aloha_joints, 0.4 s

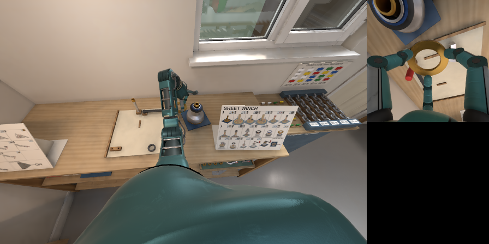R joints 13 45 82 -31 -99 -142, 588 -175 200, -2 0 -100, -43 90 1, 68, tips 0 -41 152, 37 22 152, -38 22 152. Torso joints 685. Base. Camera 98 -24 768, 53 -19 -83, -33 -94 0
[0.227, 0.781, 1.437, -0.535, -1.730, -2.475, 0.46, 0.000, -0.041, 0.152, 0.037, 0.022, 0.152, -0.038, 0.022, 0.152, 0.685, 0.000, 0.000, 0.000]

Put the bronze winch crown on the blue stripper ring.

[0.334, 0.892, 1.246, -0.578, -1.698, -2.351, 0.36, 0.000, -0.028, 0.149, 0.018, 0.010, 0.146, -0.018, 0.010, 0.146, 0.685, 0.000, 0.000, 0.000]
